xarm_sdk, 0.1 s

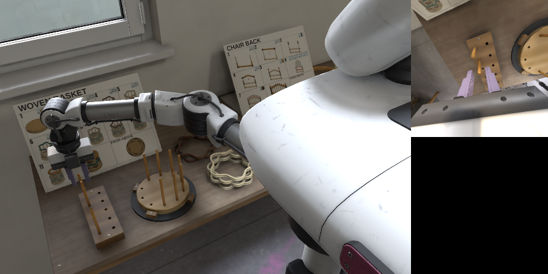R 774 386 138, 0 0 -100, -10 -100 0, 26. Base. Camera -59 389 813, 72 -36 -59, -47 -88 -5
arm.set_servo_cartesian([774.0, 385.9, 137.9, 179.9, 0.1, -5.7])
arm.set_gripper_position(202)
base.move(0.0, 0.0, 0.0)

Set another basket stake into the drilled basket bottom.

arm.set_servo_cartesian([773.6, 386.1, 110.8, 180.1, 0.0, -5.7])
